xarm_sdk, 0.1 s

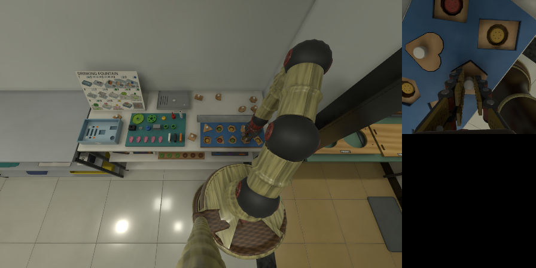R 399 -202 861, 1 0 -100, -90 -43 0, 15. Base. Camera 37 178 1866, 41 -7 -91, -17 -99 0
arm.set_servo_cartesian([399.1, -202.5, 860.6, -179.8, -0.4, -64.5])
arm.set_gripper_position(97)
base.move(0.0, 0.0, 0.0)

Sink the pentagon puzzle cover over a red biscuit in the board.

arm.set_servo_cartesian([398.2, -202.1, 856.1, -179.9, -0.3, -64.5])
arm.set_gripper_position(163)
